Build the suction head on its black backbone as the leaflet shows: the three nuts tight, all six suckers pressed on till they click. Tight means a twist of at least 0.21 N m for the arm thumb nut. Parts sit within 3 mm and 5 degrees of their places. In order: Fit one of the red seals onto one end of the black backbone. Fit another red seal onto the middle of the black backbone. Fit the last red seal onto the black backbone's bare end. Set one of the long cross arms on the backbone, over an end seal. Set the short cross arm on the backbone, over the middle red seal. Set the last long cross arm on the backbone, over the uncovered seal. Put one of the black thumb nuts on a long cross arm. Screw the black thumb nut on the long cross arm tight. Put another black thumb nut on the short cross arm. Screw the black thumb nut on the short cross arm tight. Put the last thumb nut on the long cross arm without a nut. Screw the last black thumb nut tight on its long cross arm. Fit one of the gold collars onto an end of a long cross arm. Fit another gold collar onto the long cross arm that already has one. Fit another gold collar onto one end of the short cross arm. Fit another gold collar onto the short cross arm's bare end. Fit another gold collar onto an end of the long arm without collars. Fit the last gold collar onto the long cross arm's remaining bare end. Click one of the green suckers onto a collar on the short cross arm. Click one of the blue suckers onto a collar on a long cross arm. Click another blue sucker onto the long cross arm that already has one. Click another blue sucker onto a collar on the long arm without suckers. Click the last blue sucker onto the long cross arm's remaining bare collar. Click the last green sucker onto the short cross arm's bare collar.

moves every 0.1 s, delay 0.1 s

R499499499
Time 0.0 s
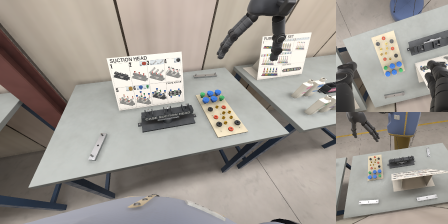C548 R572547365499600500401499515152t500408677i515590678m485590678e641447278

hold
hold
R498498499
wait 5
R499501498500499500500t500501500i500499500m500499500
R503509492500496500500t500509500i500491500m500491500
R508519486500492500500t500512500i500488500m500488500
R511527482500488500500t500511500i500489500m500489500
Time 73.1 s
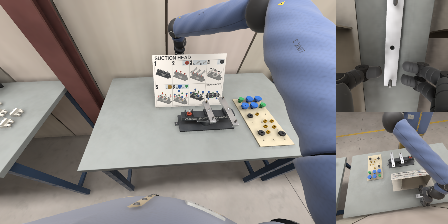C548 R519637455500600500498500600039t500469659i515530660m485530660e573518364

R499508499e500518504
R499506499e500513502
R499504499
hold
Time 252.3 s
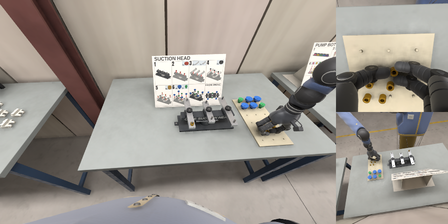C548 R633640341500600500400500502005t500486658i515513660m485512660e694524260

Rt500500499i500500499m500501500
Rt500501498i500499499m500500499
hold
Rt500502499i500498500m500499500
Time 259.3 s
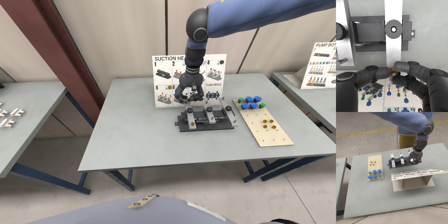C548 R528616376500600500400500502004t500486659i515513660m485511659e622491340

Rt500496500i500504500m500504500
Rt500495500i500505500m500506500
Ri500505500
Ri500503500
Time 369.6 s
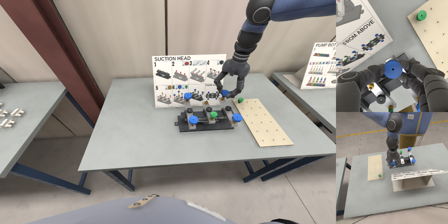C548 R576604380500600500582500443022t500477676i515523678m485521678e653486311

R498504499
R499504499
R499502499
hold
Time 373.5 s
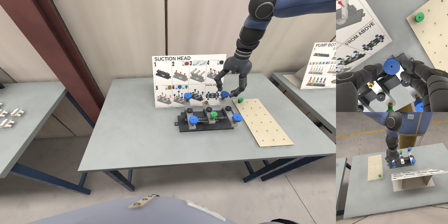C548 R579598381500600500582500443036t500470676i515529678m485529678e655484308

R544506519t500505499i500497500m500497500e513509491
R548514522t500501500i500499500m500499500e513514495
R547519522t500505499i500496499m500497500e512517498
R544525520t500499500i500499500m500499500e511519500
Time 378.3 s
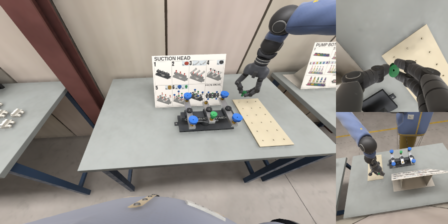C548 R612612397500600501582501443007t500486674i515514676m485516677e665498305

R459455485e487476501
R451465481e481471503
R447474479t500518492m500483494e477468504
R444481478e478476507
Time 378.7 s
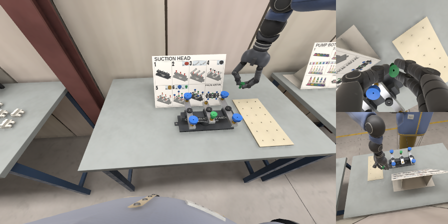C548 R595596390500600501582500443007t500486674i515514676m485516677e657485305

R442486477e481486511
R442491477e481491515
R441496477e480494518
R442504478e479498521
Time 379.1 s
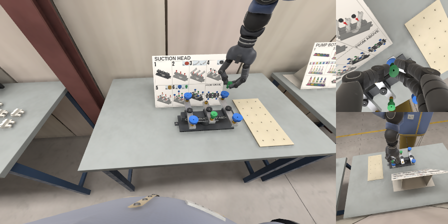C548 R572590381501600500582500443006t500486675i515514676m485515677e648478311

R447514479e480504524
R459522484e486510523
R476526490500500501500e494514518
R489521495
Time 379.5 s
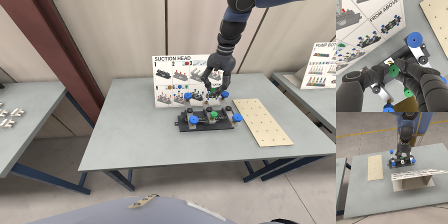C548 R553597373501600500582499443006t500486675i515514676m485515677e641480320

R496510497
Rm500482492
hold
hold
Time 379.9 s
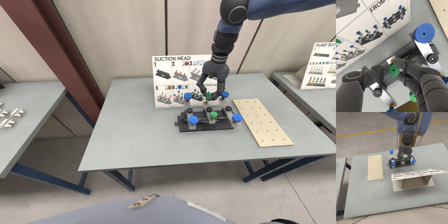C548 R551602372500600500582500443008t500485675i515514677m485516678e640482321

R499500499
R500502499
R500502498
R499502498
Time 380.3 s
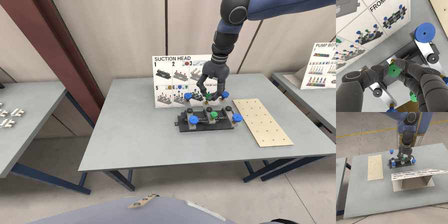C548 R552602372500600500582500443009t500484675i515515677m485517678e641483321

R499503498
R499504499
R499504499
R498504499
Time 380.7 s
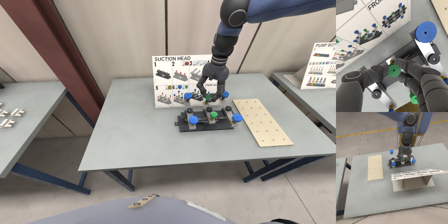C548 R552604372500600500582500443010t500484675i515515677m485518678e641484322

R498505499
R499505499
R499504499
hold
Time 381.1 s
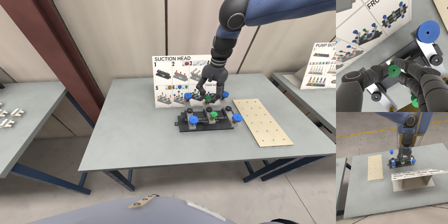C548 R552606372500600500582500443010t500484675i515515677m485518678e641485322

hold
R499503498
R499505498
R499506498
R499507498
R499507498t500521490i500485494m500482493
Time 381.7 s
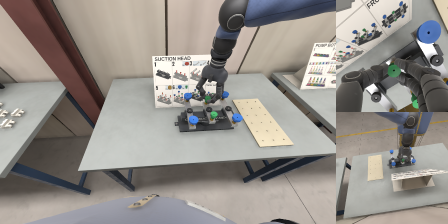C548 R552606372500600500582500443010t500483675i515514677m485517677e641485323

hold
R499504498
R499501498
R499499498
R499496498
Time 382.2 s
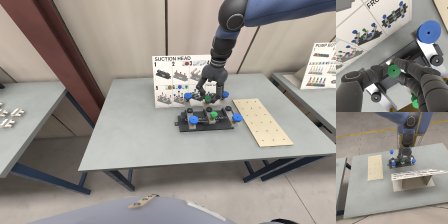C548 R552606372500600500582499443010t500483675i515514677m485517677e641485323

hold
hold
R499498498
hold
hold
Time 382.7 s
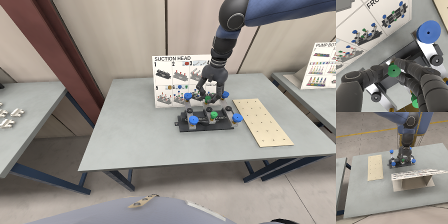C548 R552606372500600500582500443010t500483675i515514677m485518678e641485322

hold
R499499499
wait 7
Rt500517492i500488495m500485494
Rt500507497i500495498m500494498
Rt500499500i500501500m500501500
Rt500498500i500502500m500502500
Rt500497500i500504500m500504500
Rt500497500i500505500m500504500
Rt500493500i500510501m500507500
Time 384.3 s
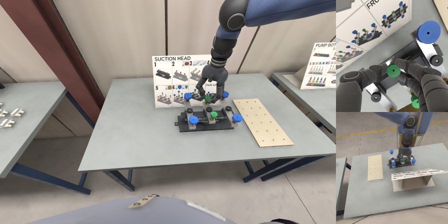C548 R552606372500600500582500443017t500479676i515517677m485521678e641485322

Rt500492500i500511501m500507500
Rt500495500i500508501m500503500
Ri500503500
R499498500i500499500
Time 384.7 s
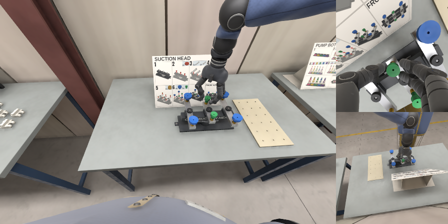C548 R552606372500600500582500443032t500472676i515527678m485527678e641485322

R499492499
R498485498
R498478498
R499475498
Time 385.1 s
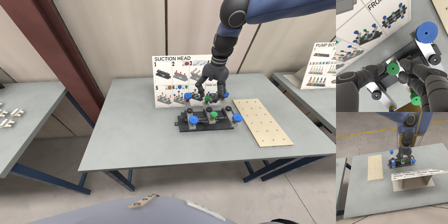C548 R552602372500600500582500443031t500472676i515526678m485526678e641483320

R499466496
R499457492e501478481
R499452483e503475476
R500454475e506477473
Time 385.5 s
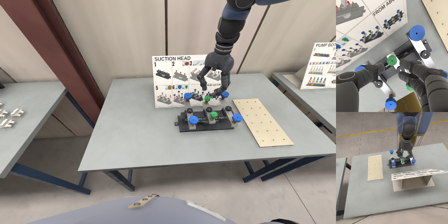C548 R552587369500600500582500443031t500472676i515526678m485526678e642474312

R501463474e503473470
R501474478e499474472
R499485486e499485484
hold
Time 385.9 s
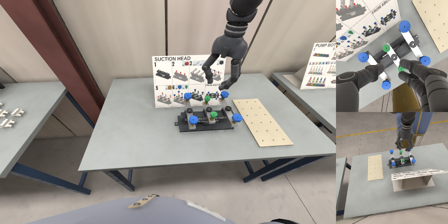C548 R553573360500600501582500443031t500472676i515526678m485526678e643464302

R499499500
hold
hold
hold
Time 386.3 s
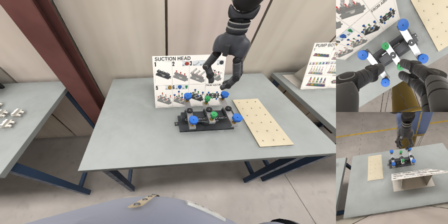C548 R553573360500600500582500443031t500472676i515526678m485526678e643464302

hold
hold
hold
hold
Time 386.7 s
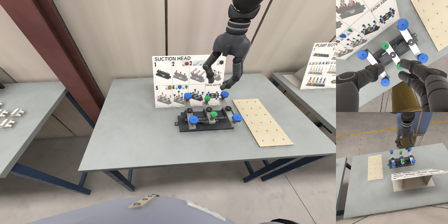C548 R553573360500600500582500443031t500472676i515526678m485526678e643464302

hold
hold
hold
hold
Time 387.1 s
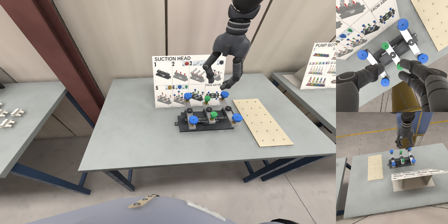C548 R553573360500600500582500443031t500472676i515526678m485526678e643464302

hold
hold
hold
hold
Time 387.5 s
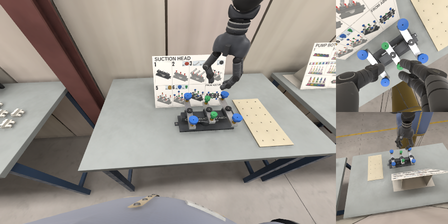C548 R553573360500600500582500443031t500472676i515526678m485526678e643464302

done
